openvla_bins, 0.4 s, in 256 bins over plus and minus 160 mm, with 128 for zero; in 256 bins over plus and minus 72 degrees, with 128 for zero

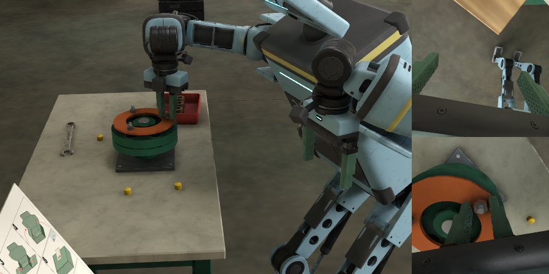R -104 -65 1687, 2 90 44, 88 19 -42, 25. L 226 57 1164, 1 90 44, -43 -39 82, 110. Base. Camera 817, -2 -90 -44

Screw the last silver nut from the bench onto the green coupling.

128 128 128 128 128 128 18 128 128 128 128 128 128 255 128 128 128
